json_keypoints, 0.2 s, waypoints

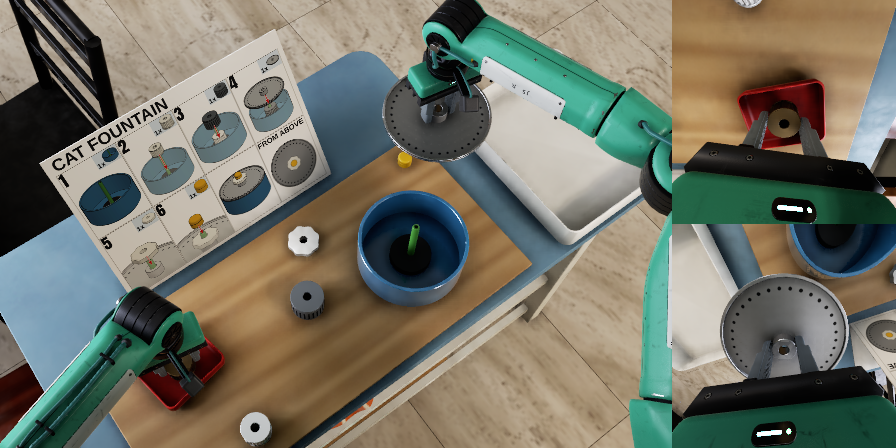R 740 -334 969, -1 0 -100, 1 100 0, 33. L 573 221 848, 0 0 -100, 0 100 0, 46. Base. Camera 167 135 2045, 39 -19 -90, -44 -90 0
{"right": {"points": [740.7, -333.5, 1089.2, 739.7, -360.3, 969.3, 740.0, -307.0, 969.2]}, "left": {"points": [573.3, 221.1, 967.9, 572.9, 254.0, 847.9, 572.9, 188.3, 847.9]}, "base": [0.0, 0.0, 0.000]}

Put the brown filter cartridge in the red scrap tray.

{"right": {"points": [740.6, -333.5, 1089.9, 739.7, -344.2, 969.9, 739.8, -322.8, 969.9]}, "left": {"points": [573.3, 221.4, 968.0, 572.9, 265.4, 848.0, 572.9, 177.7, 847.9]}, "base": [0.2, 0.1, 0.000]}
